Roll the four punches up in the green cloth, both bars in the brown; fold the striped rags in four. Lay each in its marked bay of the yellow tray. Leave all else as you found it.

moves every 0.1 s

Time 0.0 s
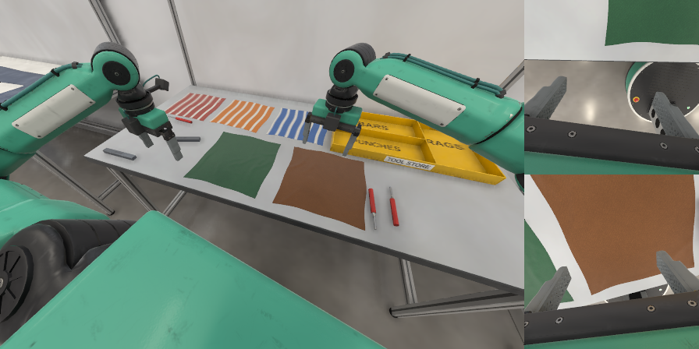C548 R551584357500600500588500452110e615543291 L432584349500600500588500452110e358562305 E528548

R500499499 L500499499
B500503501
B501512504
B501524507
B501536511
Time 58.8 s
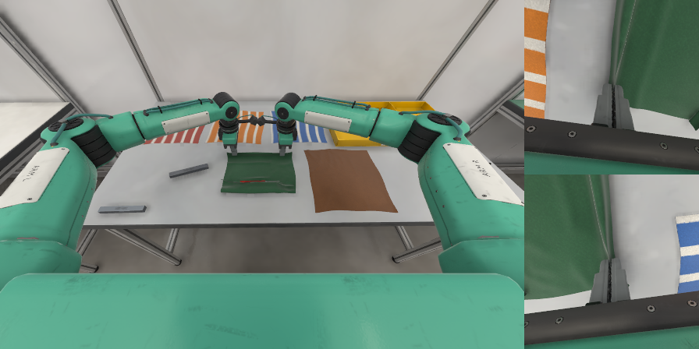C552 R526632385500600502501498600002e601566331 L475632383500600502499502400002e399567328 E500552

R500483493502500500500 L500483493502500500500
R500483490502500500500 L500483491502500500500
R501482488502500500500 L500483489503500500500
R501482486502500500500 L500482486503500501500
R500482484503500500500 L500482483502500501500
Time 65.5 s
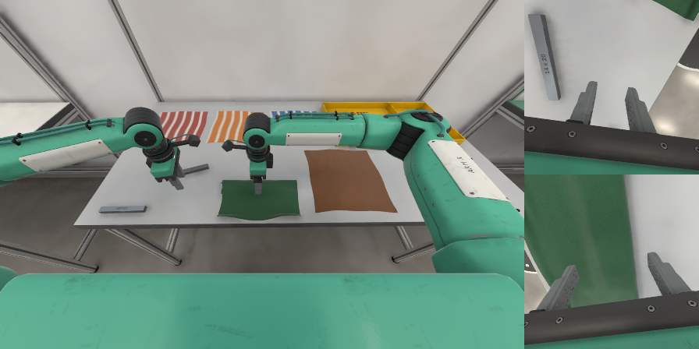C552 R501626345500600500500500600089e593566335 L437616336501600502515501401040e356559290 E500552

R500506499 L484496507498498500500
L490497505
L496498502
L499498500
hold
hold
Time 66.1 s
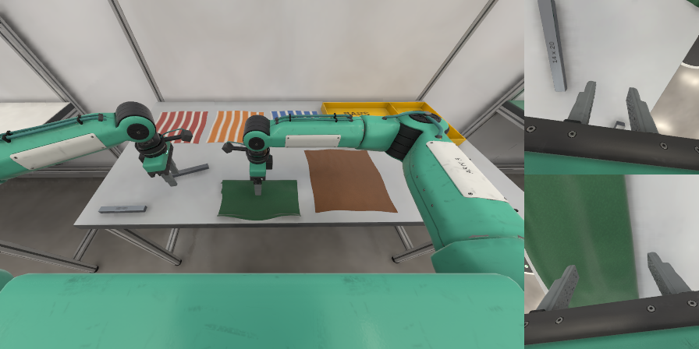C552 R501627345500600500501500600089e593567334 L433615338501600500516500401040e354558287 E500552

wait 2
R502499500 L502499499
hold
R502499499 L502500499
hold
L501499499
hold
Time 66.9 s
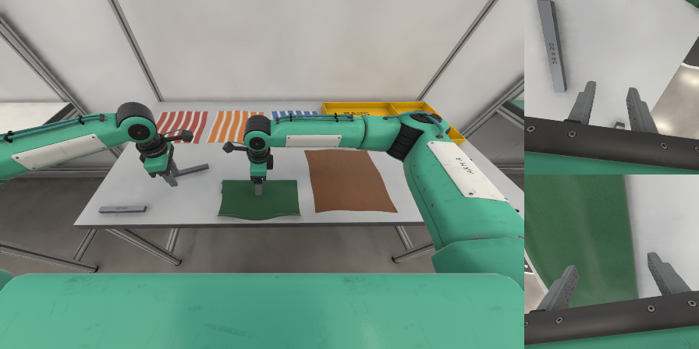C552 R501627345500600501501499600089e593567334 L433616338500600500516500401040e354558288 E500552

R501502500
R501507500
R500510500
R500510500
R501509500
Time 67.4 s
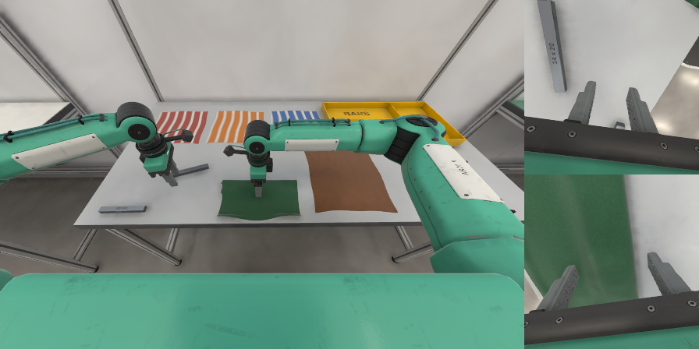C552 R501631346500600500501500600089e593569334 L433616338501600500516500401040e354558288 E500552

R501507499
R501506499
R500505499
R500505499
R501506499
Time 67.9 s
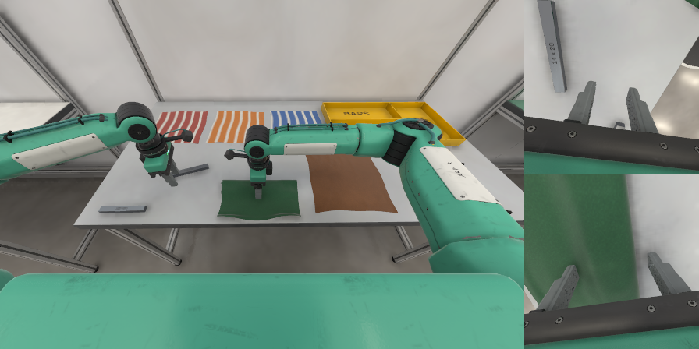C552 R501635346500600500501500600089e593571334 L433616338501600500516500401040e354558288 E500552

R501504499
R501501499
hold
R501499499500500500492
hold
hold
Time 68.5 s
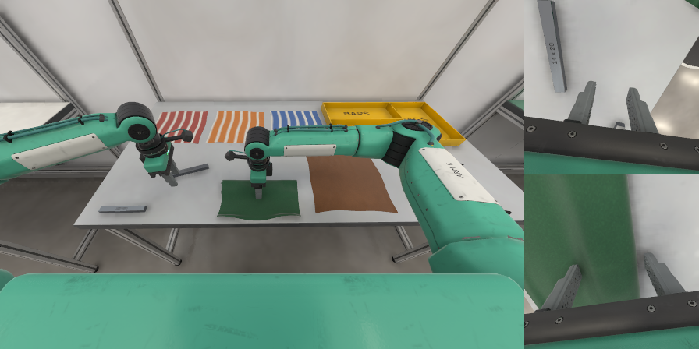C552 R501636346500600500501500600081e593572334 L433616338501600500516500401040e354558288 E500552

hold
R501499499500500500492
hold
hold
hold
R500500500500500500492
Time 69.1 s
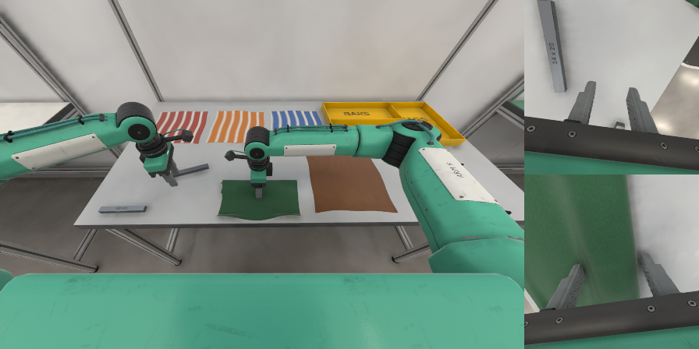C552 R501636346500600500501500600065e593572334 L433616338500600500516500401040e354558288 E500552

hold
R501499499
hold
R501499499
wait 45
R501499499500500500490
R501499499500500500490
hold
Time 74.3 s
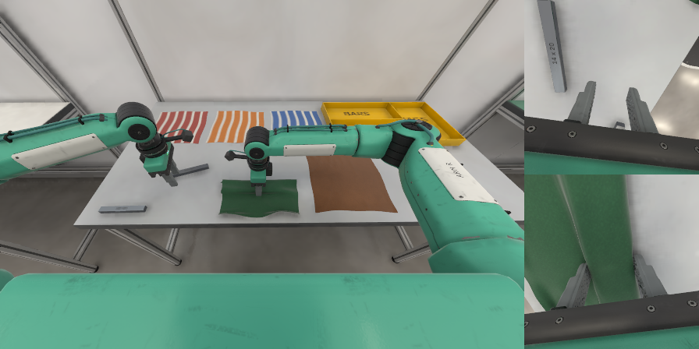C552 R501636346500600500501500600055e592572334 L433616338501600500516500401040e354558288 E500552

hold
R501499499500500501490
R501499499500500501490
hold
R500500499500500500503
